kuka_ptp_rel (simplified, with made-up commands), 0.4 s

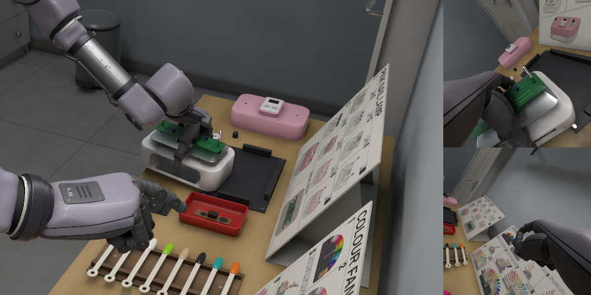R joints -34 23 127 66 -38 -53, 329 -200 292, 35 33 -88, 64 60 48, 0, tips 32 78 95, 26 110 122, 5 41 64, -11 37 59, -27 36 54. L joints -23 -1 74 -46 -58 108, 206 362 56, -5 1 -100, -14 -99 0, 96, tips 15 17 120, 27 -113 121, 5 -110 124, -16 -109 121, -39 -99 105. Torso joints 700. Base. Camera 539 -684 759, -21 82 -53, 95 30 10

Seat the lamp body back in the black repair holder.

L: PTP_REL {A1 -0.75, A2 -0.11, A3 2.19, A4 0.51, A5 -1.02, A6 -1.19}
L: SET_thumb({thumb_x -0.6, thumb_y -5.4, thumb_z 0.7})
L: SET_index({index_x 0.0, index_y 2.5, index_z 0.1})
L: SET_middle({middle_x 0.0, middle_y 2.1, middle_z -0.5})
